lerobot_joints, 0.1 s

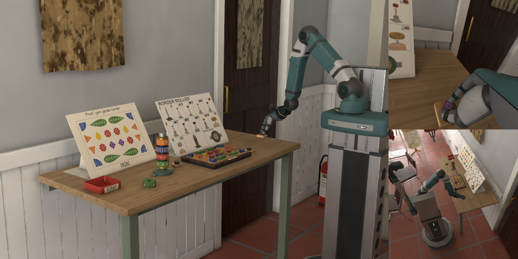R joints 99 40 132 -38 42, 13 -489 75, 36 -33 -88, -67 -74 0, 6, tips 15 31 124, 15 61 126, 7 44 69. Torso joints 736. Base. Camera 2185 873 674, -74 -63 -23, -65 76 0
{"j1.pos": 99.3, "j2.pos": 39.8, "j3.pos": 132.2, "j4.pos": -37.8, "j5.pos": 42.3, "grip.pos": 6, "thumb_x.pos": 15.2, "thumb_y.pos": 31.0, "thumb_z.pos": 124.3, "index_x.pos": 15.4, "index_y.pos": 60.6, "index_z.pos": 126.0, "middle_x.pos": 6.7, "middle_y.pos": 43.7, "middle_z.pos": 69.3, "t1.pos": 735.6, "forward.pos": 0.0, "left.pos": 0.0, "turn_left.pos": 0.0}

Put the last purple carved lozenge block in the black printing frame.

{"j1.pos": 99.2, "j2.pos": 39.8, "j3.pos": 132.2, "j4.pos": -37.9, "j5.pos": 42.3, "grip.pos": 0, "thumb_x.pos": 15.5, "thumb_y.pos": 35.7, "thumb_z.pos": 123.1, "index_x.pos": 16.4, "index_y.pos": 55.7, "index_z.pos": 124.2, "middle_x.pos": 6.6, "middle_y.pos": 43.5, "middle_z.pos": 69.7, "t1.pos": 735.6, "forward.pos": 42.6, "left.pos": 0.0, "turn_left.pos": 0.0}
